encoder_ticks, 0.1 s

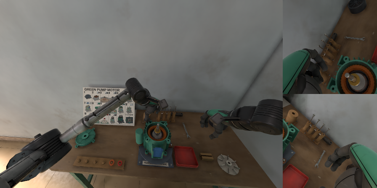R joints 47 82 -50 137 55 -66 51, 400 -239 318, 1 -1 -100, 99 13 0, 39, tips 15 20 124, 24 74 126, 6 73 125, -10 40 66, -21 39 59. L joints 49 23 -49 109 42 -87 26, 459 -9 307, -6 0 -100, -82 57 5, 34, tips 16 -13 110, 15 -80 111, 6 -43 74, -10 -42 64, -22 -40 58. Torso joints 375. Base. Camera 98 9 692, 82 9 -57, 11 -99 0
2583,2982,1478,3604,2673,1296,2625,39,15,20,124,24,74,126,6,73,125,-10,40,66,-21,39,59,2606,2313,1490,3287,2527,1063,2339,34,16,-13,110,15,-80,111,6,-43,74,-10,-42,64,-22,-40,58,375,0,0,2048

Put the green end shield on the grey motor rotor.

2583,2982,1478,3605,2673,1295,2625,39,15,20,124,23,74,126,6,73,125,-10,40,65,-21,39,59,2543,2399,1524,3330,2513,1091,2361,34,16,-13,110,15,-80,111,6,-43,74,-10,-41,65,-22,-40,58,375,0,0,2048
